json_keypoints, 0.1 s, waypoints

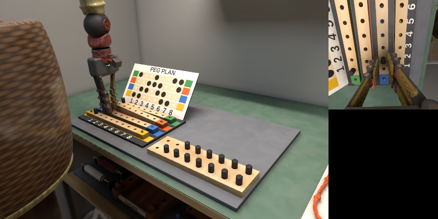R 430 -12 59, 0 -1 -100, -97 26 0, 20. Camera -222 -579 386, 81 43 -39, 45 -89 -6
{"arm": {"points": [430.4, -10.7, 178.5, 449.8, -16.7, 58.5, 410.9, -6.3, 58.5]}}

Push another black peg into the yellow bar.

{"arm": {"points": [428.2, -16.7, 199.8, 449.8, -22.8, 79.7, 405.1, -10.5, 80.0]}}
